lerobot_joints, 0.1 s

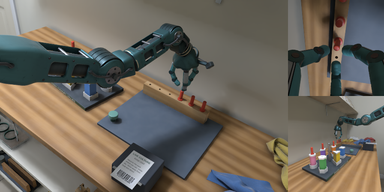R joints 12 58 47 -12 -59 -165, 729 -164 137, 12 -6 -99, -89 43 -13, 26, tips 0 -21 153, 18 10 153, -18 11 153. Torso joints 686. Base. Camera -79 -485 711, 68 41 -61, 58 -81 10
{"j1.pos": 12.0, "j2.pos": 58.3, "j3.pos": 47.1, "j4.pos": -11.9, "j5.pos": -59.1, "j6.pos": -164.6, "grip.pos": 17, "thumb_x.pos": 0.0, "thumb_y.pos": -21.4, "thumb_z.pos": 152.9, "index_x.pos": 18.1, "index_y.pos": 10.5, "index_z.pos": 152.6, "middle_x.pos": -18.3, "middle_y.pos": 10.5, "middle_z.pos": 152.7, "t1.pos": 686.5, "forward.pos": 0.0, "left.pos": 0.0, "turn_left.pos": 0.0}

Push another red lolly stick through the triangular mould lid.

{"j1.pos": 12.3, "j2.pos": 58.3, "j3.pos": 46.7, "j4.pos": -11.5, "j5.pos": -58.3, "j6.pos": -164.6, "grip.pos": 17, "thumb_x.pos": 0.0, "thumb_y.pos": -21.4, "thumb_z.pos": 152.9, "index_x.pos": 18.1, "index_y.pos": 10.6, "index_z.pos": 152.6, "middle_x.pos": -18.1, "middle_y.pos": 11.0, "middle_z.pos": 152.6, "t1.pos": 686.5, "forward.pos": 0.1, "left.pos": 0.0, "turn_left.pos": 0.0}
